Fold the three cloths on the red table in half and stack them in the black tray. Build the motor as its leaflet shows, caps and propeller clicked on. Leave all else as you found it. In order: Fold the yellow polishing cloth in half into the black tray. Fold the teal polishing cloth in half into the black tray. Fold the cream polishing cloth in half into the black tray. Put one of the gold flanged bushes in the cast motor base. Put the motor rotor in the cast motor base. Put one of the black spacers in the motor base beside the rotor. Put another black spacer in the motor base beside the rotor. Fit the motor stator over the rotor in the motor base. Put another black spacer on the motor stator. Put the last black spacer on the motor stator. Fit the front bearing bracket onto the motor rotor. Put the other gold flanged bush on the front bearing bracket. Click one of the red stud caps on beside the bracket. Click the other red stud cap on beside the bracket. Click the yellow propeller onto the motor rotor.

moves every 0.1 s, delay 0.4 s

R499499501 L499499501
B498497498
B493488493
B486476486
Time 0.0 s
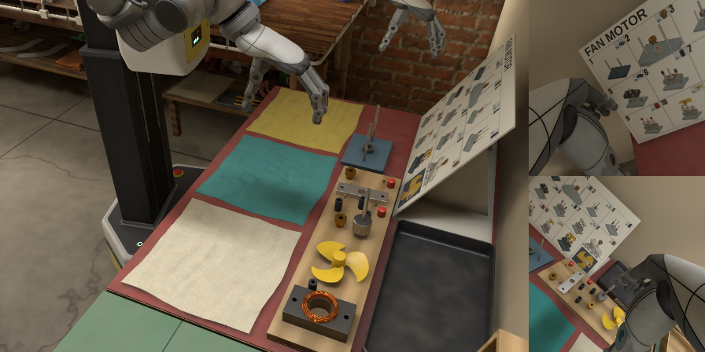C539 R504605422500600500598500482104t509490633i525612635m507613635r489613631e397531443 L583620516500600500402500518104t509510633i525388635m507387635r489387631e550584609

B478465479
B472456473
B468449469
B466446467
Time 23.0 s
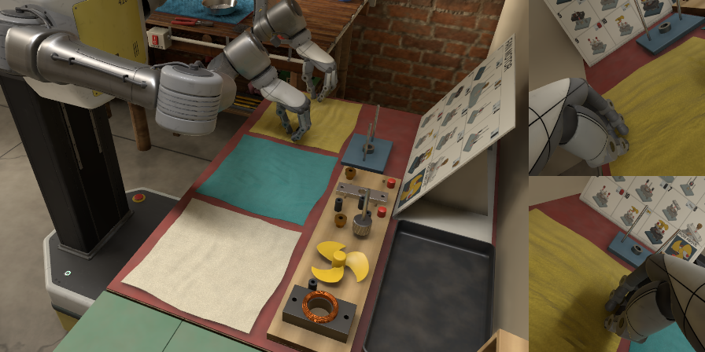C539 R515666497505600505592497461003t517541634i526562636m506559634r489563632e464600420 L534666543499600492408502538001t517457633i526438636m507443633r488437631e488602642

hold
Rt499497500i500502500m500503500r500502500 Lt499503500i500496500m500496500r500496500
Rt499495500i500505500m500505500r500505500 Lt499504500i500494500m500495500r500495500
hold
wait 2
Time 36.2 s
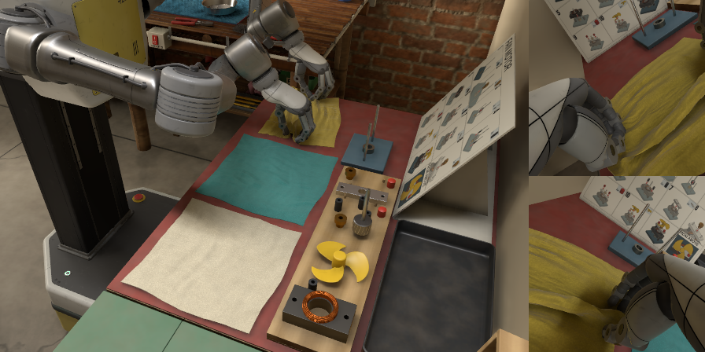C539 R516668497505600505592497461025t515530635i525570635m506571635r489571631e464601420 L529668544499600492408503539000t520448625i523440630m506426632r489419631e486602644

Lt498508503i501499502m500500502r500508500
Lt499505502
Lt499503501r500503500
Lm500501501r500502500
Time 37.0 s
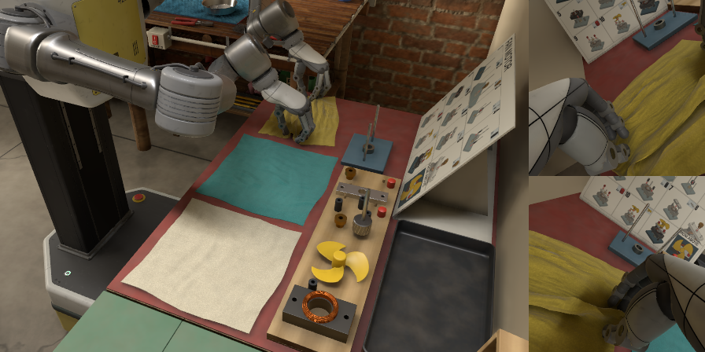C539 R516668497505600505592497461025t515530634i525570635m506571635r489571631e464601420 L529668544500600492408503539010t516465633i524443635m506435634r489442631e486602644

L499490499
L500489499i500501500r500501500
Rt498489501 L500489500i500490500m500496500r500490500
L500489500t499503500i500486500m500493500r500490499
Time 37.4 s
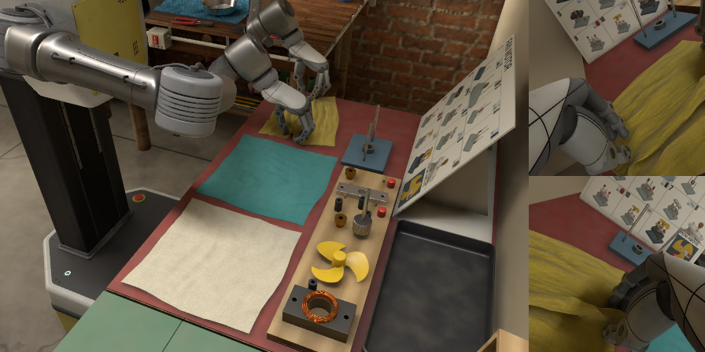C539 R516668497505600505592497461025t515530634i525570635m506571635r489571631e464601420 L529667545500600492408503538012t516467634i524443635m506435635r489443631e486601644

L501489500t499506500i500484500m500490500r500486500
L502489500t498509500i500487500m500489500r500485500
L501490501t498511500i500487500m500489500r500486501
L501490501t498511500i500485500m500487500r500485500
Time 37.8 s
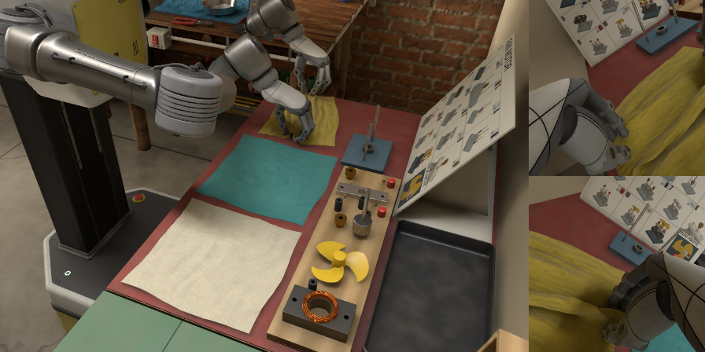C539 R515668497505600505592497461024t515530634i525570635m506571635r489571631e464601420 L529663545500600492408503538014t516467634i525439635m506434635r489440631e486599644

L501492501t498511500i500483500m500485500r500487500
L501494501t498510500i500483500m500485500r500489500
Rt498490502 L501497501i500487500m500489499
hold
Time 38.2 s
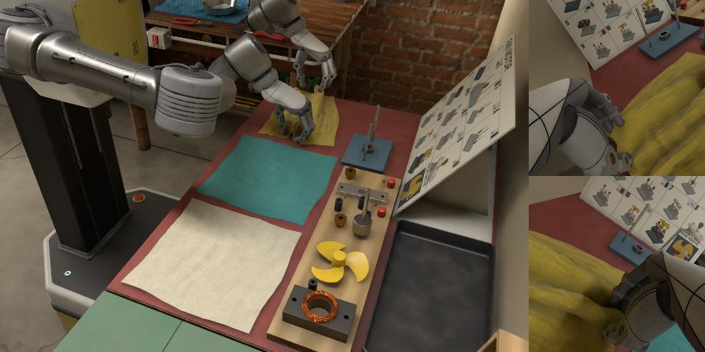C539 R516668497505600505592497461025t515530634i525571635m506571635r489571631e464601420 L530660545500600492408503539037t514475634i525423635m506422635r489424631e485596645

Rt498490501 L499499500i499497500m501499500
Li499501500m501503500
Li499503500m500506501
Li499504500m500507501
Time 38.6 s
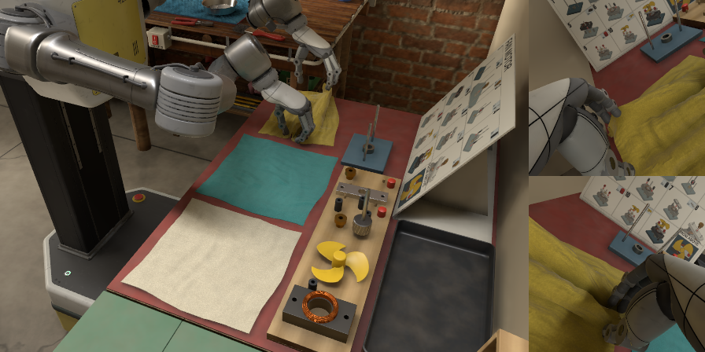C539 R515668497505600505592497461024t515530634i525571635m506571635r489571631e464601420 L531657545500600492408503539070t512488634i526402635m506402635r489409632e485594645

Li499504500m500507501
Rt498491501 Li500503500m500505500
Li500503500m500504500
hold
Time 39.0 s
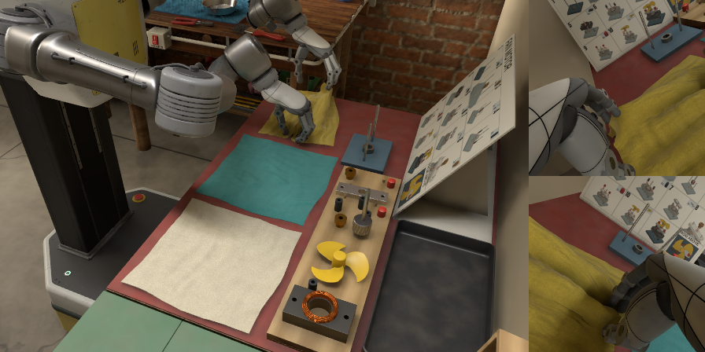C539 R515668497505600505592497461024t515530634i525571635m506571635r489571631e464601420 L531657545500600492408503539069t512489634i525403635m507404635r489409632e485594645

hold
Li500501500m500500499
Rt500502500i499496499m500498500r500497500 L500498499500500499500t500501500i500499500m500498499r500498500
Rt501510498i499493498m500497499r500494500 L501498499m500497500
Rt501515496i499491497m500495498 L502497499499500498500t499504500i499495500m500494500r500496500
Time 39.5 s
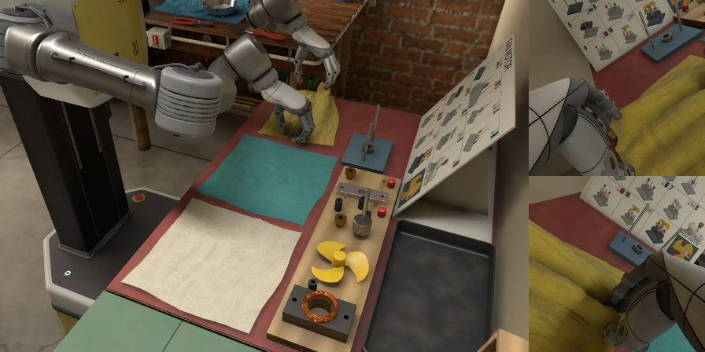C539 R515668497505600505592497461024t515530634i525571635m506570635r489571631e464601420 L531657545500600492408503539063t512489634i525409635m506412636r489409632e485594645

Rt501513496i500494498 L503496499499500497500t500501500i499498501m500498501r500499500
Rt500506498i500499500m500496499r500498500 L504496498499500496500t499504500i500494500m500496500r500496500
Rt498497501i500502501m500498500 L505496498499500496500t500502500i500497500r500499500
Rt498494503i500503502m500499501 L505495498498500496500t499505500i500493500m500494500r500495500
Rt498494502i500503501 L505495498498500496500t500502500i499495500m500497500r500498500
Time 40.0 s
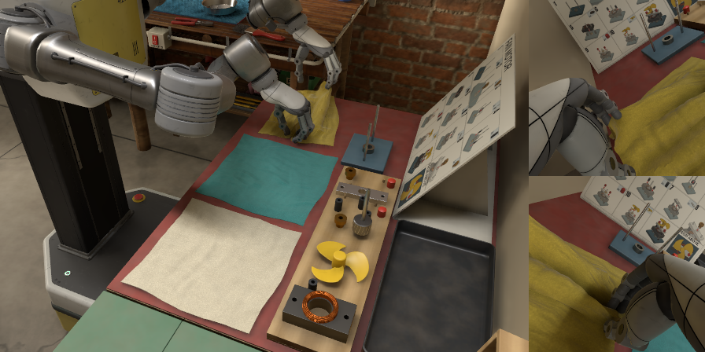C539 R515668497505600505592497462011t517539632i524563633m507569634r489565631e464601420 L532657545502600491408505539068t512491634i525407635m506407635r489406632e485594645

Rr500499500 L505495498498500496500t499505500i499492500m500494500r500495500
Rm500498500r500498500 L505496498498499496500i499494499
Rt499496501m500498501 L505495499498499496500t499506500i499491499m501493500r500494500
L505495498499500496500i500497500m501497500r500496500
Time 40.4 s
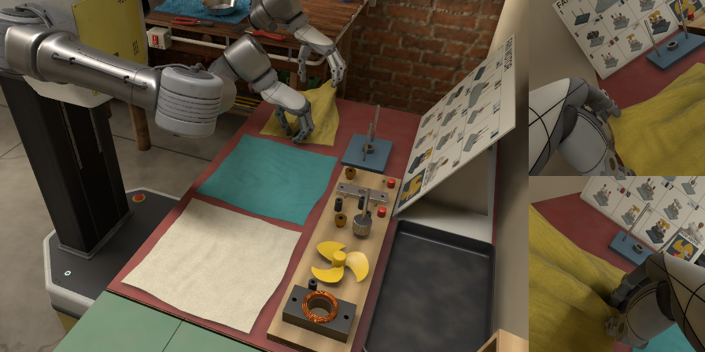C539 R515668497505600505592497462011t517539632i524564634m507569634r489564631e464602420 L534655544507599489408511539077t511495634i525402636m506402635r489403632e485595645

Ri501501501 L504495498499500497500t499505500i500498500m500496500r500494500
Rt499496501 L503496498499500497500m500499500
L502497499499500497500t499506500i500497500m500496500r500494500
L501498499499500498500t499507499i500494500m500494500r500493500
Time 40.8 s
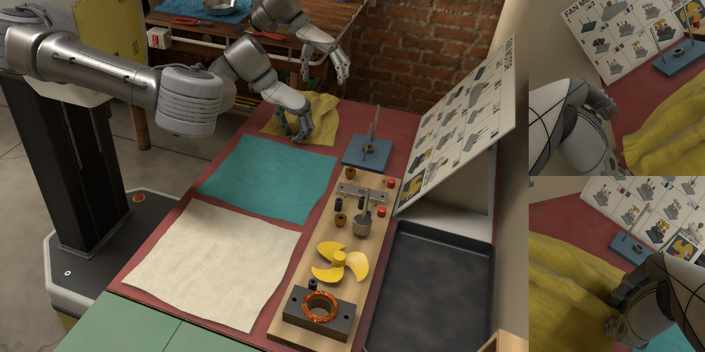C539 R515668497505600505592497461013t517537633i524566634m507568635r489562631e464601420 L537654544512598487409516538090t510500634i524393635m507395635r488397632e484596646

L500499499t499505499
hold
hold
hold
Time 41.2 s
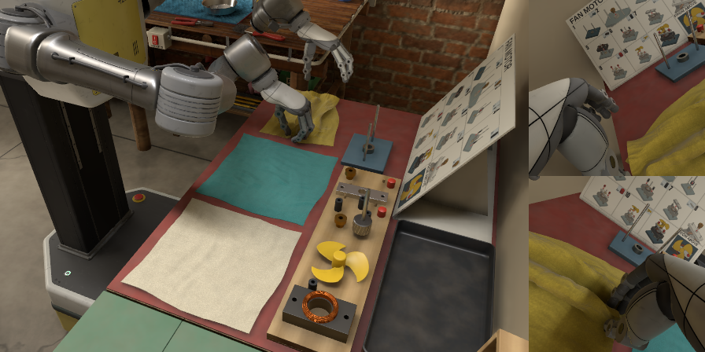C539 R515668497506600504592497461015t516536633i525567635m507568635r489562631e464601420 L539652543516598486410521538099t509506634i525391635m507392635r488391632e484597646

hold
hold
hold
L499499499
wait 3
L500499497
R498502500t499498501m500501500r500505500 L503499494499500501500
Rt500501500i499498499m500499499r500503500 L506499490498501502500
R498501500t500509498i499493498m500497499r500499500 L509499486497501502500
